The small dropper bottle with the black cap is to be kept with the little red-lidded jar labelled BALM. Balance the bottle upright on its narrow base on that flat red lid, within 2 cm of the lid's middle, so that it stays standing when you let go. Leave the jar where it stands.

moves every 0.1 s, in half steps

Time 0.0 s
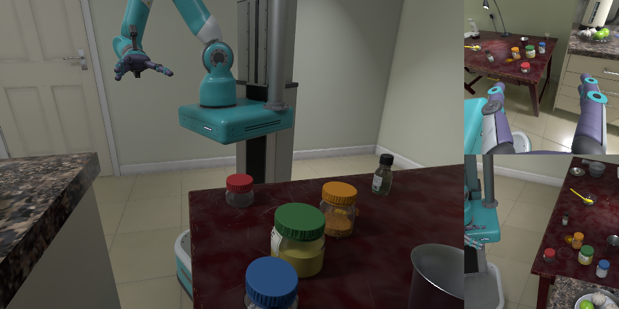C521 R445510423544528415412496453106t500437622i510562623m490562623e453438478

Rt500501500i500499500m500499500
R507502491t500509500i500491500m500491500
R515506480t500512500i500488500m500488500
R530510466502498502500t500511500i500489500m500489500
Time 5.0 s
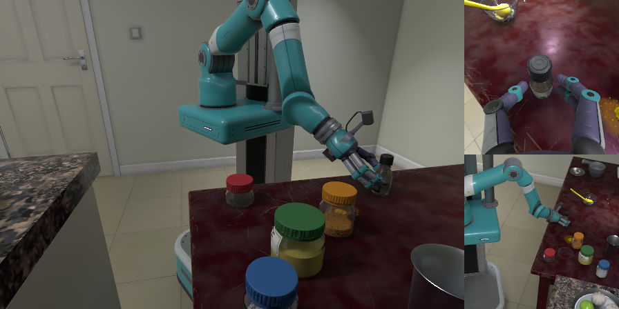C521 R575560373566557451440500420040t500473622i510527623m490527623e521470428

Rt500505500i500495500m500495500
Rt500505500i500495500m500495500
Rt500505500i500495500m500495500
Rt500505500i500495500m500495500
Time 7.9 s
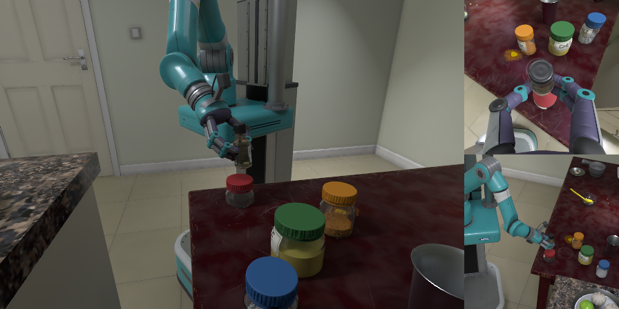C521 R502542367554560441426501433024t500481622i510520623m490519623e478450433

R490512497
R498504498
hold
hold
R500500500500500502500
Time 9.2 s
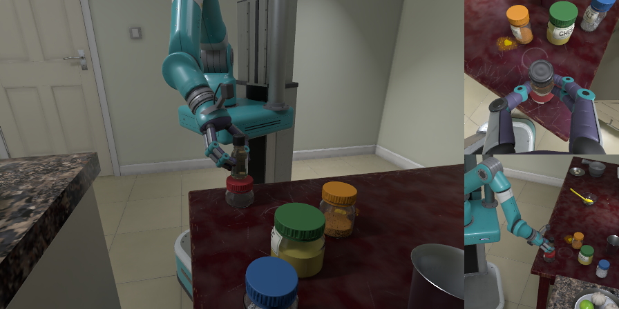C521 R502547367548569446426499433024t500481622i510520623m490519623e479452432

R500510500
R500510500
R500510500
R500500500
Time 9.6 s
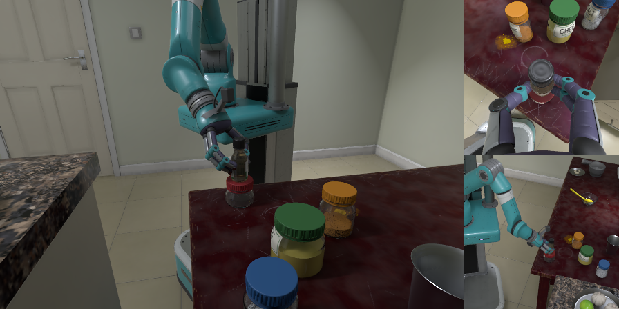C521 R502548367548569446426499433024t500481622i510520623m490519623e479453431

R500498500
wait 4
Rt500510497i500491497m500493498
Rt500503499i500497499m500498499
Rt500499500i500501500m500501500
Rt500498500i500502500m500502500
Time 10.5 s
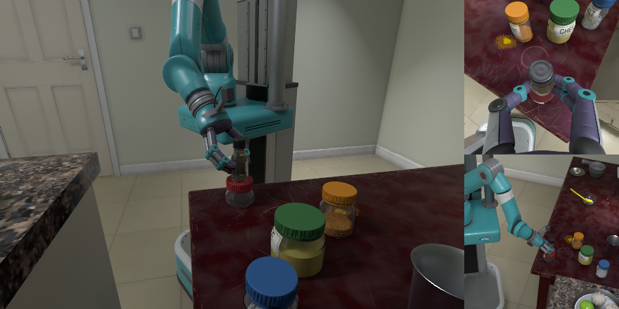C521 R502548367548569446426499433028t500479622i510522623m490520623e479452431

Rt500497500i500503500m500503500
Rt500496500i500504500m500504500
Rt500489500i500510500m500510500
Ri500508500
Rm500507500
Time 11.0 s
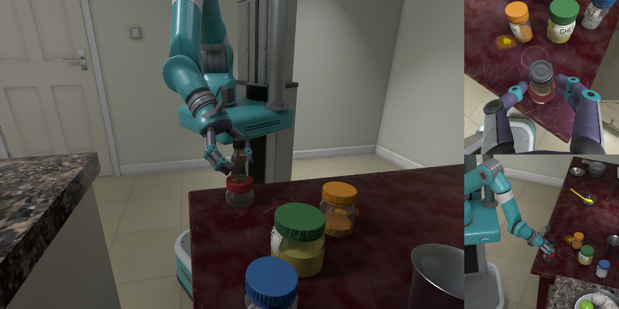C521 R502548367548569446426499433044t500470622i510529623m490528623e479453431

Rm500504500
R498498502
R493490509
R484478518
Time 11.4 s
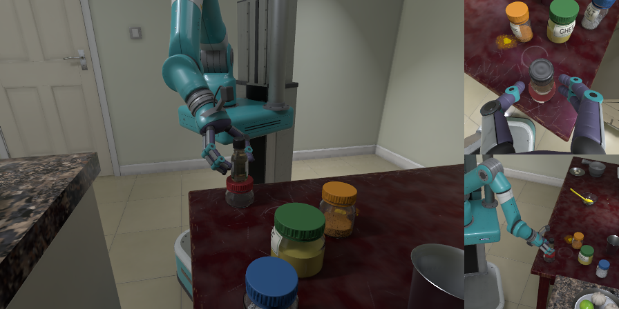C521 R501547367548569446426499433049t500468622i510531623m490531623e479452432

R475464527
R468456534
R468454536
R470458534
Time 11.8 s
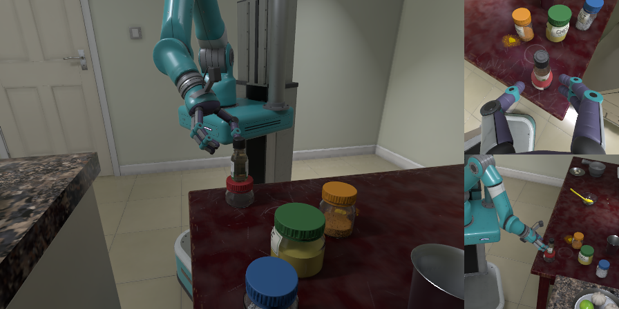C521 R495538374548569446426499433049t500467622i510531623m490532623e476445440

R475464527
R481472521
R489484511
hold
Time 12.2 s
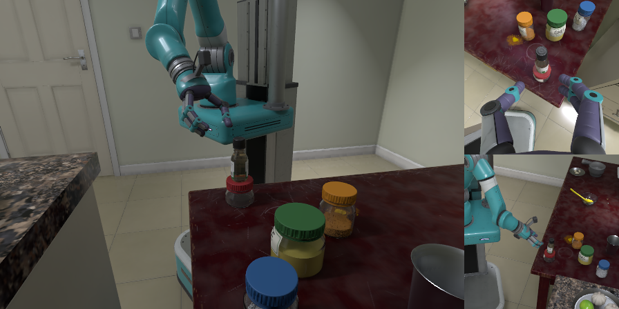C521 R491532379548569446426499433049t500467622i510531623m490532623e475440447

hold
hold
hold
hold
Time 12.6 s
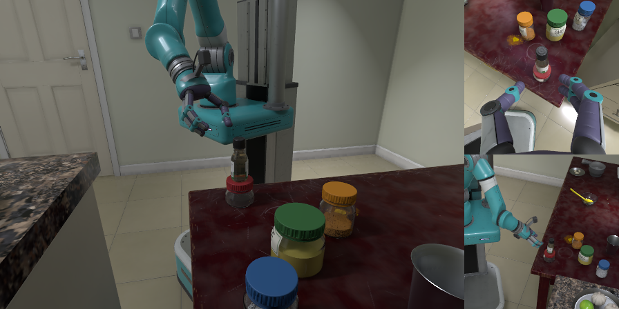C521 R491532379548569446426499433049t500467622i510531623m490532623e475440447

hold
hold
hold
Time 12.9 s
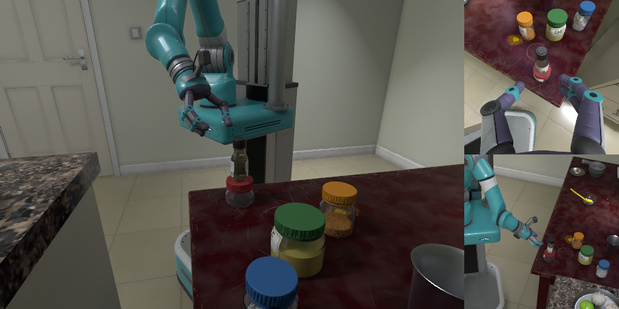C521 R491532379548569446426499433049t500467622i510531623m490532623e475440447

hold
hold
hold
hold
hold
hold
hold
hold
R498500500
done
